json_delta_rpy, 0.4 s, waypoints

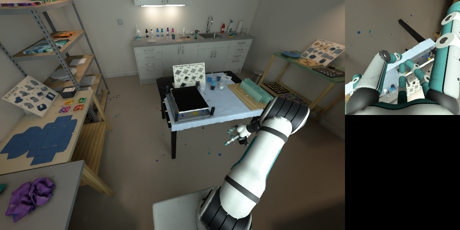R 513 -397 173, 43 34 -84, 83 23 51, 14, tips 0 -15 147, 111 -36 131, 9 12 147, -9 12 147, -113 -37 129. Base. Camera 22 165 962, 70 -16 -70, -23 -97 0

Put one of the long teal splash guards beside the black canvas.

{"arm": {"position": {"x": -64.7, "y": -52.5, "z": -12.4}, "rotation": {"roll": -13.7, "pitch": 4.6, "yaw": 21.5}, "thumb": {"thumb_x": 0.0, "thumb_y": 0.4, "thumb_z": -0.8}, "index": {"index_x": 1.8, "index_y": -0.9, "index_z": -1.9}, "middle": {"middle_x": 0.2, "middle_y": 0.0, "middle_z": -0.4}, "ring": {"ring_x": -0.1, "ring_y": 0.3, "ring_z": 0.2}, "little": {"little_x": -0.1, "little_y": 0.1, "little_z": -0.1}}, "base": {"forward": 0.1, "left": 0.0, "turn_left": 0.0}}
